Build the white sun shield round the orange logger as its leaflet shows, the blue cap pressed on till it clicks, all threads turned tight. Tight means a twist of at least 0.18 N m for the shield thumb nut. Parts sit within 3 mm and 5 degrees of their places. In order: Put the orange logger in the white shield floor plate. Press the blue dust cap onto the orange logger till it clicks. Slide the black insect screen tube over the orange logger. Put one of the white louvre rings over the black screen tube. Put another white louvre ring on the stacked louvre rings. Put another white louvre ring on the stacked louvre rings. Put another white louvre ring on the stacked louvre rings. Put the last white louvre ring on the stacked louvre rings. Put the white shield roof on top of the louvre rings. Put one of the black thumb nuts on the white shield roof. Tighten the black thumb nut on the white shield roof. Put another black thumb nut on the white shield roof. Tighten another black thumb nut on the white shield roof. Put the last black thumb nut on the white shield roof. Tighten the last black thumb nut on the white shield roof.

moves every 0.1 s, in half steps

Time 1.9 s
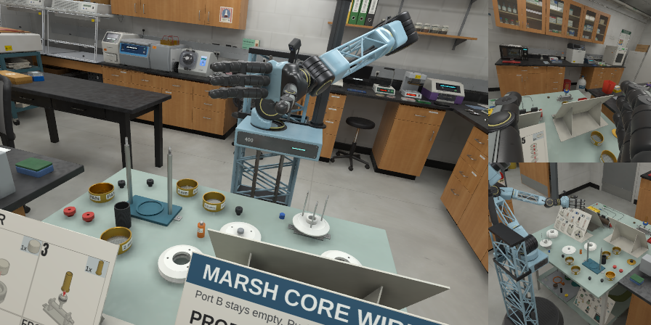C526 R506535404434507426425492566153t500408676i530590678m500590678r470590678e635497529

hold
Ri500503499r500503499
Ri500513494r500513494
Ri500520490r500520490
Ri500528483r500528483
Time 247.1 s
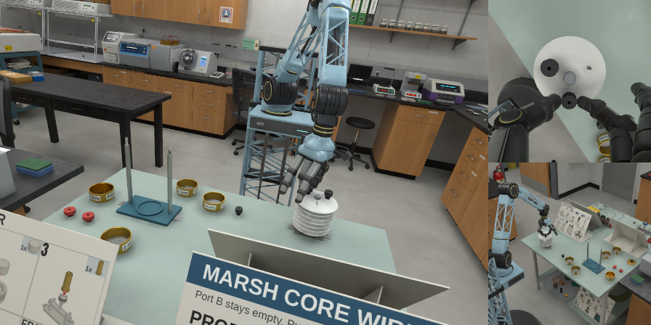C526 R567615457500600500434500425024t500475675i530603671m500522677r470602673e575471545

R500498500500400500500
R500500500500400500500t500501500i500521486r500522484
R497500501500400500500t500506499i500516490m500493498r500518488
R500500500500414500500t500510497i500504498m500486495r500506496
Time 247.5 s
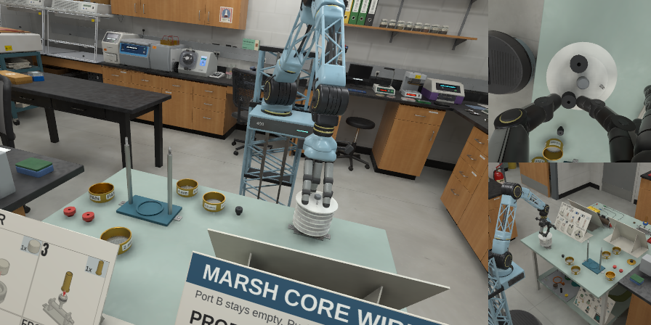C526 R567615457500600500499500400022t500475675i530618662m500520677r470618662e567470545

R500500500500480500500t500511496i500492506m500486495r500492505
R498500499500552500500t500511496m500485495r500492506
R500500500500594500500i500492505m500486495r500492505
R500500500500602500500i500492505r500492505
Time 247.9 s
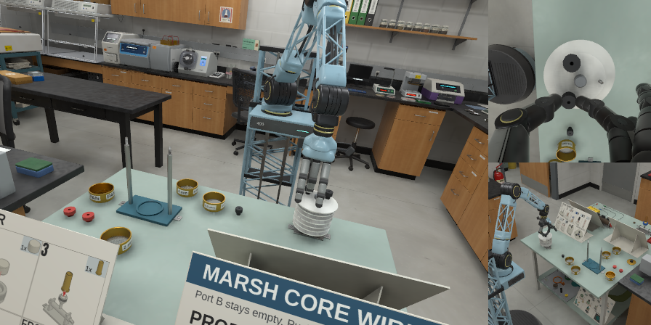C526 R567615457499600500465500406020t500476675i530608669m500519677r470608669e569470545

R500500500500602500500i500492505r500492505
R500500500500600500500i500492505r500492505
R500500500498600499500i500494503r500491504e545506503
R500500500498600499500
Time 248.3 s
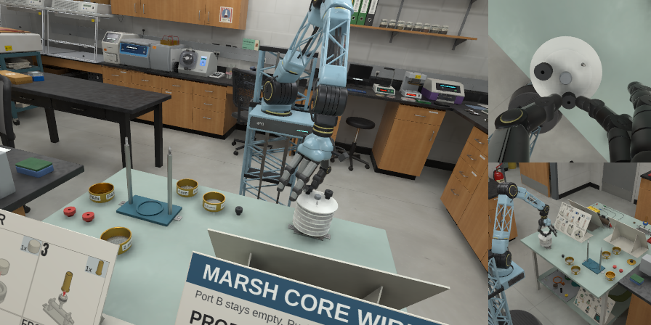C526 R567615457500600500412500452020t500476675i530599675m500520677r470597675e577471545

R502500501500600500500t500507498i500499500m500491497r500499501
R502500501500600500500t500501499i500502499m500497499r500504498
R502500501500586500500t500499500i500503499m500499500r500505498
R502500501500520500500m500500499
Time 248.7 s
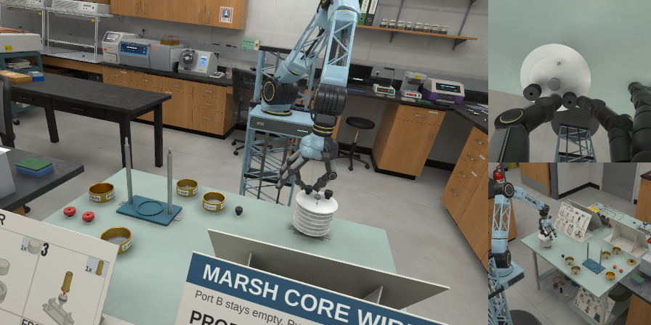C526 R567615457500600500401500513022t500476675i530601674m500522677r470600674e585473546

R500500500500448500500t500498500m500500499
R498500499500406500500
R500500500500398500500t500499500m500498500
R500500500500400500500
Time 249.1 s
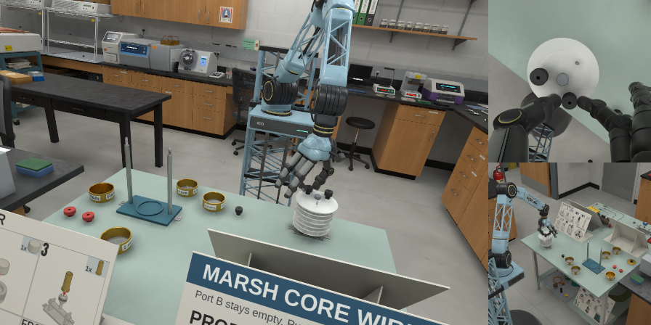C526 R567615457500600500412500453025t500475675i530601674m500522677r470601673e579472545

R500500500500400500500
R500498500500400500500
R500498500500400500500t500501500
R500498500500400500500t500498501i500523483m500500501r500524483e468496500
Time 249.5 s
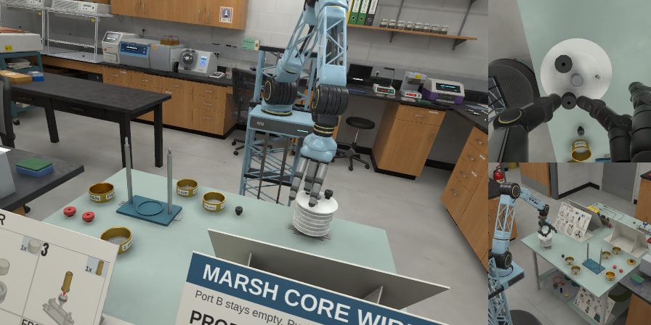C526 R567615457500600500464500407024t500474675i530602673m500521677r470602673e571470545

R499500502500400500500t500499501r500523484
R500500500500414500500t500504499i500515489m500494498r500515489
R498500499500480500500t500510497i500497502m500486495r500496503
R498500499500552500500t500512496i500492506m500484494
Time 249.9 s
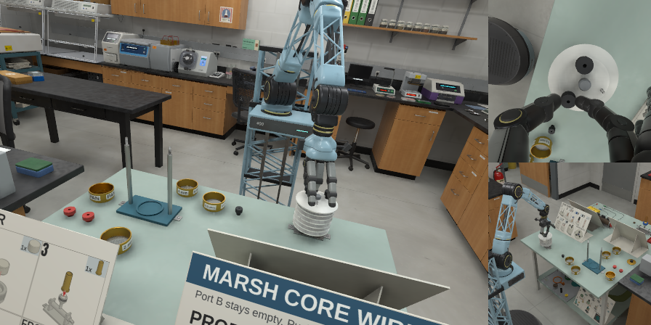C526 R567615457500600500499500400020t500475675i530618662m500519677r470618662e566470545

R502500501500594500500i500492506r500492506
R500500500500602500500i500492505r500492506
R500500500501602498500i500492505r500492505
R500500500500600500500i500492505r500492505
